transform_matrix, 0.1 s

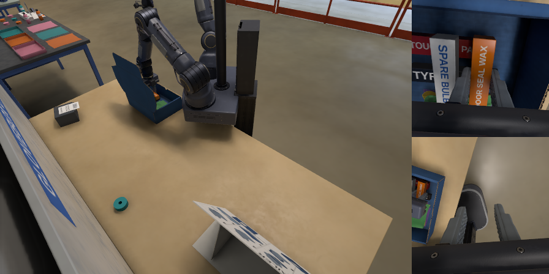R 445 -308 1147, 0 0 -100, -17 -98 0, 38. L 429 -61 850, 0 0 -100, -57 -82 0, 25. Base. Camera -198 1098 1675, 18 -69 -70, -98 -19 -6
right matrix: 0.985 -0.173 -0.004 0.445 -0.173 -0.985 0.002 -0.308 -0.005 -0.001 -1.000 1.147; gripper: 0.038
left matrix: 0.825 -0.565 0.001 0.429 -0.565 -0.825 0.001 -0.061 0.000 -0.001 -1.000 0.850; gripper: 0.025
base: 0.000 0.000 0.000

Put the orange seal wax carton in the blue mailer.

right matrix: 0.985 -0.173 -0.004 0.445 -0.173 -0.985 0.001 -0.307 -0.004 0.000 -1.000 1.147
left matrix: 0.825 -0.565 0.001 0.430 -0.565 -0.825 0.000 -0.061 0.001 -0.001 -1.000 0.847; gripper: 0.016
